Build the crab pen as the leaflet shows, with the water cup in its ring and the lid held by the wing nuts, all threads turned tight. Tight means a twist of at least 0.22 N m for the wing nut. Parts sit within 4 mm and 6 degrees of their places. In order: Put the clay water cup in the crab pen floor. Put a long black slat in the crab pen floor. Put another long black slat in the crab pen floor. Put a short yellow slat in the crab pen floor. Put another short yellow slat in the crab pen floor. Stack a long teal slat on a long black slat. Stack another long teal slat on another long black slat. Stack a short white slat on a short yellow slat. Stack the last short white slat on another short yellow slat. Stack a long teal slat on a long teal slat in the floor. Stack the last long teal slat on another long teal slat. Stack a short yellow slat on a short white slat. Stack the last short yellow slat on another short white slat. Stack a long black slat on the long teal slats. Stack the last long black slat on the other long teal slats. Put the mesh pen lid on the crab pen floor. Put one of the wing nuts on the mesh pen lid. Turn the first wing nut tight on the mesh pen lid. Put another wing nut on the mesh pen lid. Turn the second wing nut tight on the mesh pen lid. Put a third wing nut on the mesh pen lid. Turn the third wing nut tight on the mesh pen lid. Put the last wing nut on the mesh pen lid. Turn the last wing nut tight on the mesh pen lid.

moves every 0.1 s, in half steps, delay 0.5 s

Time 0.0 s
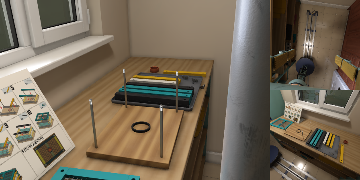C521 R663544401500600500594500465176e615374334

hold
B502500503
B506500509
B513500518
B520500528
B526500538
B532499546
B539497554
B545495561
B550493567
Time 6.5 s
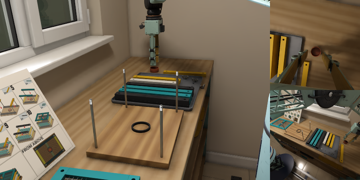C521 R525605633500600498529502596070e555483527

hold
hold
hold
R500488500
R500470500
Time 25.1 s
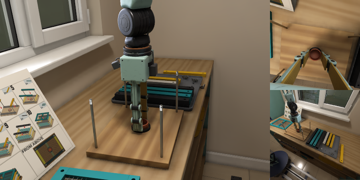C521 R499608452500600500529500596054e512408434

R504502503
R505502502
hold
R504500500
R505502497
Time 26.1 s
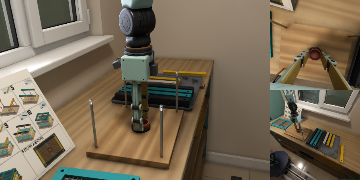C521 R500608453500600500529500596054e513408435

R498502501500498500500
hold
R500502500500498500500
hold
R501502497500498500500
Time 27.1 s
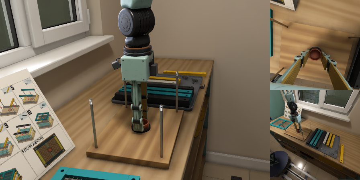C521 R499608452500600500526500596054e513408434

hold
R500502500502498499500
R501500502
R501498502502498499500
R501496502500498500500
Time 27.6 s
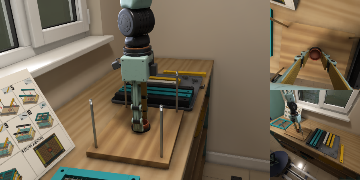C521 R499608452500600500526500597054e512408434

R500496500500498500500
R503498501500498500500
R500502500500496500500
R500504500
R500504500500498500500
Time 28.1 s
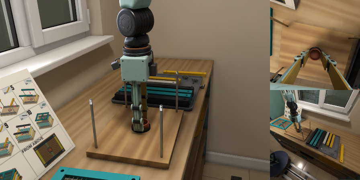C521 R499608452501600501524499597054e512408434

hold
R500502500
hold
hold
R498502501
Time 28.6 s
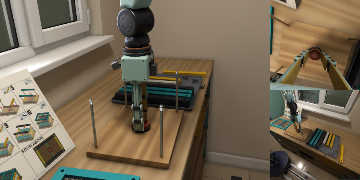C521 R499608452501600501522499598054e512408434

hold
R496502502
R495502503
R495502503
R496502505
R497502506
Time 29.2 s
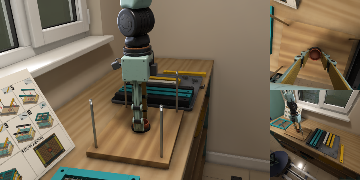C521 R499608452501600501522499598054e512408434

hold
R496502509
R498502508
R498502505501500502500
R500500504500500500500
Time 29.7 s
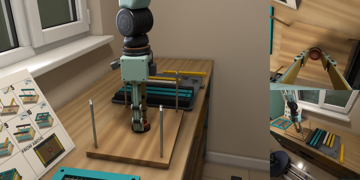C521 R499608452501600500522499598054e512408434

R499500503500500500500
hold
R500496500
R500494500
hold
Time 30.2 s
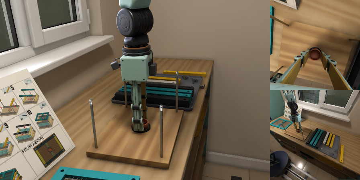C521 R499608453501600500521500598054e512408434

R500500500
hold
R500502500
R500504500
hold
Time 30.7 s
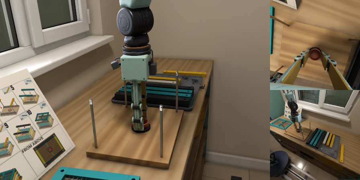C521 R499608453501600500521500598054e513407434

R500502500
R500502500
hold
hold
R503502501
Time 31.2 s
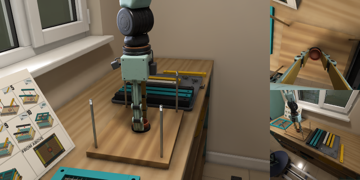C521 R499608453501600500521500598054e512408434

R508502502
R510502502
R509502500
hold
R504502498
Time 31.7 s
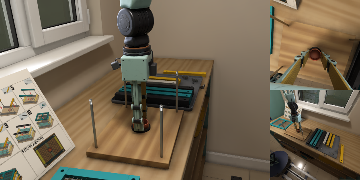C521 R499608453501600500521500598054e512408434

R501502497
R498502496
R496502497
hold
hold
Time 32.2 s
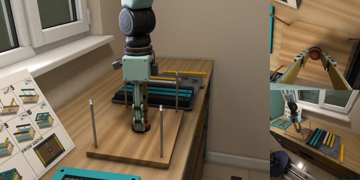C521 R500608452500600500521500598054e513408435

hold
hold
hold
R501504497
hold
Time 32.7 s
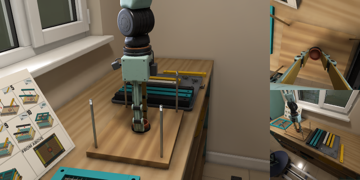C521 R499608452501600500521500598054e512408434

R502502495
R502502495
R501502493
R500502491
hold
R501498493497500499500
R501496497
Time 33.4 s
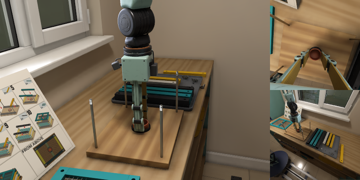C521 R500608452500600500522500598054e512408434

R503498501
hold
R502502499
R500504500
hold
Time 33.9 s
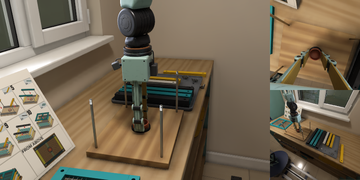C521 R500608452501600500522499598054e512408434

R500504500
hold
R500502500
hold
hold
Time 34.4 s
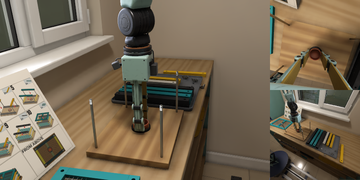C521 R500608452501600499522500598054e513408434

hold
R499502498
R497502499
R496502497
R495502498
R494502497
hold
R497504499
R500502500
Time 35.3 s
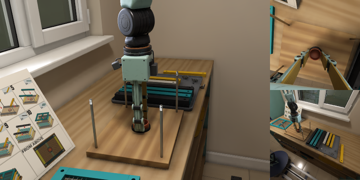C521 R500608452501600499522500598054e512408434

R503502501
R504502503
R504502503
hold
hold
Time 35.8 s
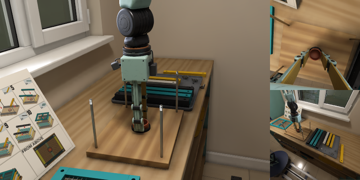C521 R499608452501600500522500598054e512408434

hold
R500504500
R498504501
R496502502
hold
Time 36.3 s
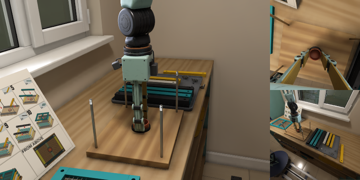C521 R500608452501600500522500598054e513408435

R496502502
R496502505
hold
hold
R497504506
R497502506
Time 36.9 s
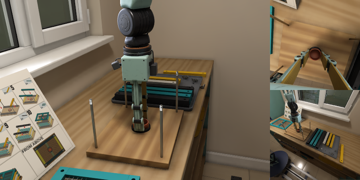C521 R500608452501600500522500598054e513408435

R498498505
R499496503
R501496502
R502500499
R500502500
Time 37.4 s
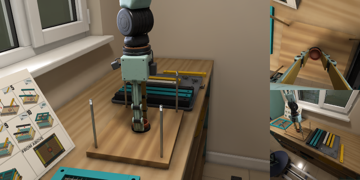C521 R499608453501600499522501598054e512408435

R500504500
hold
R500504500
hold
R500502500
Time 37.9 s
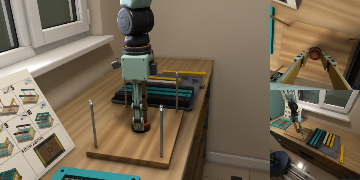C521 R500608453501600499522501598054e513408435

hold
hold
hold
R501502502
R502504504
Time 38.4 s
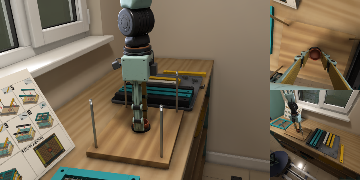C521 R500608453501600500522500598054e513408435

R502502504
R503502505
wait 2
R501504502
R500502500
R498502496
R498502496
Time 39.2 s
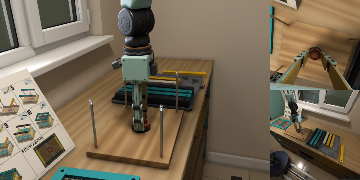C521 R500608453501600499521501598054e513408435

R498502496
hold
hold
hold
R499502498500500500512
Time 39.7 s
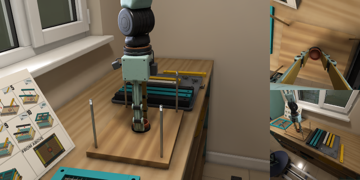C521 R500608453501600499522500598054e513408435

hold
hold
R500502500
hold
hold
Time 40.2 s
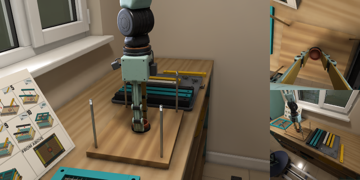C521 R499608452501600500522500598054e512408434

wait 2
R500488500
R502474504500500500467
R507456517
R512448536498502501500
R521446561498506501500
R530452579500506500500
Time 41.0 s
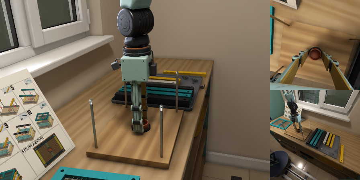C521 R499608452501600500522500598066e512408434

R535468592500506500500
R536484598500506500500
R535502601502506499500
R536510598504506498500
R536514598504506498500
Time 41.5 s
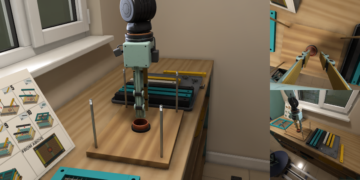C521 R502597459500600500524500597039e521400432

R536516598504506498500
R535518592504506498500
R530516582504506500500
R523514560
R514514540
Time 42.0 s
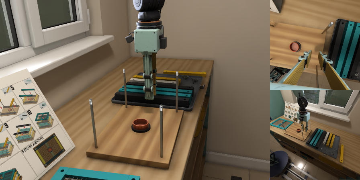C521 R511594484500600498529502596033e534402441

R508516519504502498500
R502514508
R500510500
hold
hold
